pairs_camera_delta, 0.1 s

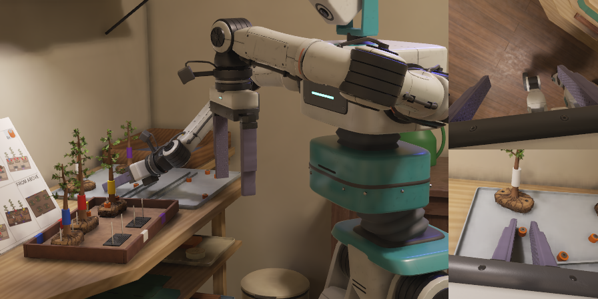R -331 104 2181, -78 36 52, 48 -19 86, 25. L 19 55 1357, 2 98 20, -33 -18 93, 128. Base. Camera 559, -2 -98 -20

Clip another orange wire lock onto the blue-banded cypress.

R: position x=+0 y=+0 z=+0 grip=-25 | base forward=+0 left=+0 turn_left=+0.0
